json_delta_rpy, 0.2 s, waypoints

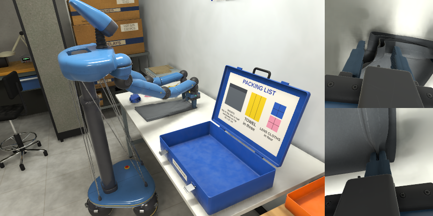R 695 -65 19, -1 0 -100, 100 1 -1, 3. L 706 86 35, 0 -13 -99, 1 -99 13, 50. Base. Camera -266 -1517 850, 37 82 -43, 89 -45 -7

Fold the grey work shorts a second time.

{"right": {"position": {"x": 0.1, "y": -0.3, "z": -3.0}, "rotation": {"roll": 0.1, "pitch": 0.1, "yaw": 0.0}, "grip": 0.05}, "left": {"position": {"x": 1.0, "y": 0.1, "z": -18.5}, "rotation": {"roll": 0.5, "pitch": 0.0, "yaw": 0.0}}, "base": {"forward": 0.1, "left": -0.1, "turn_left": 0.0}}
